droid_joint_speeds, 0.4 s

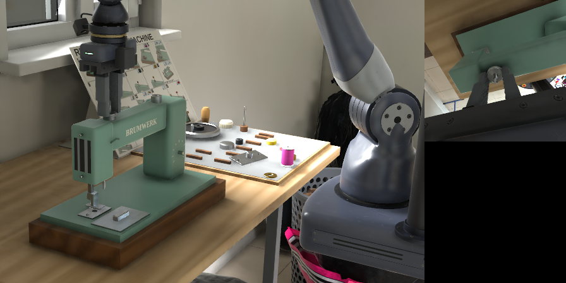R joints -37 38 59 0 83 38, 485 322 244, 0 0 -100, -1 -100 0, 25. Torso joints 513. Base. Camera -222 1313 558, 43 -85 -29, -89 -46 4

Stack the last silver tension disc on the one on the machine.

[0.00, 0.00, 0.00, 0.00, 0.00, 0.00, 0.66, 0.000, 0.000, 0.000, 0.000]
